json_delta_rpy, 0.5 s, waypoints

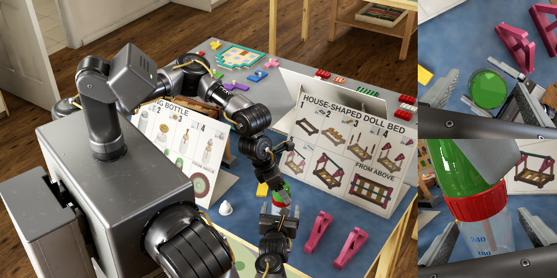R 566 21 72, 74 65 -19, 66 -75 0, 88. L 562 14 161, 38 -18 -91, -45 -89 -1, 82. Base. Camera -191 -753 1197, 43 66 -61, 81 -58 -6

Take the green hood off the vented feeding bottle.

{"right": {"position": {"x": -0.5, "y": 0.0, "z": 0.7}, "rotation": {"roll": -0.5, "pitch": 0.0, "yaw": 0.0}, "grip": 0.44}, "left": {"position": {"x": 0.0, "y": -0.7, "z": -0.4}, "rotation": {"roll": 0.0, "pitch": 0.4, "yaw": 0.0}, "grip": 0.40}}
